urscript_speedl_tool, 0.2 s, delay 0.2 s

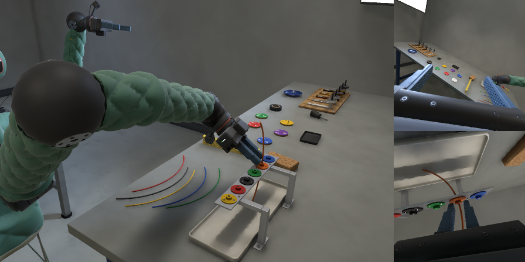R 181 427 778, 73 62 -28, 41 -7 91, 20. L -314 153 1408, 98 7 -18, -16 -15 -97, 110. Camera 1408, 1 41 91, 100 -2 0

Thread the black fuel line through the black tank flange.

speedl(in_tool([0.003, -0.001, -0.038, 0.04, 0.12, 0.31]), a=5) # right
rq_move(208) # right
speedl(in_tool([0.000, 0.000, -0.001, 0.00, 0.00, 0.00]), a=5) # left
rq_move(0) # left
